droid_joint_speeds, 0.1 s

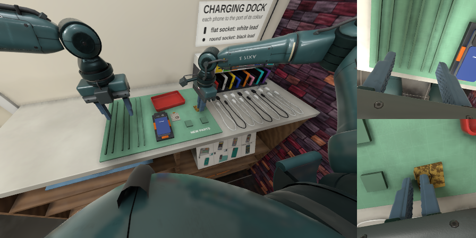R joints 112 44 -119 101 -77 74 -43, 472 -223 32, 1 0 -100, 100 6 1, 12. L joints 125 27 -117 104 119 -74 66, 424 94 119, 0 -1 -100, 0 -100 1, 59. Torso joints 248. Base. Head -15 47. Camera 106 -21 395, 65 -18 -74, -26 -97 0

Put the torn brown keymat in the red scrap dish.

[-0.08, -0.01, -0.02, -0.02, -0.06, -0.07, 0.00, 0.89, 0.00, 0.00, 0.00, -0.01, 0.00, 0.00, 0.00, 0.46, 0.000, 0.000, 0.000, 0.00, 0.00, 0.00]
